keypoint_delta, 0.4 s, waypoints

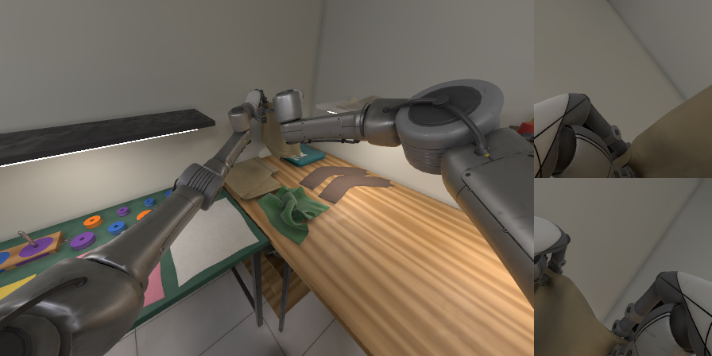R 98 176 748, 18 71 68, 18 -70 69, 3, tips 16 38 135, 27 57 137, 7 57 138, -11 54 132. L -10 176 907, 35 44 83, -9 89 -44, 3, tips 16 -38 135, 26 -57 136, 9 -59 139, -11 -54 133. Base. Head 15 33. Camera 497, 0 55 84, 100 0 0

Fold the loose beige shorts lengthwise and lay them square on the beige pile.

R496528498500498502498504496t507546475i491470484m498481489r500497499 L487530500513495497512503493t507453474i492529485m496521488r500503499 B500500500
